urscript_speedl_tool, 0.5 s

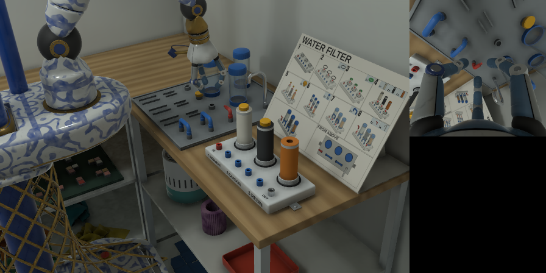R -28 649 1368, 11 99 8, 64 -13 75, 39, tips 0 -28 146, 24 14 146, -24 14 147. Base. Camera 782, -3 52 85, 100 6 0

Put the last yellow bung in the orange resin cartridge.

speedl(in_tool([0.186, 0.126, 0.075, -0.10, -0.01, 0.29]), a=5)
rq_move(184)
set_thumb([0.000, 0.000, 0.000])
set_index([0.000, 0.000, 0.000])
set_middle([0.000, 0.000, 0.000])
set_base([0.000, 0.000, 0.000])
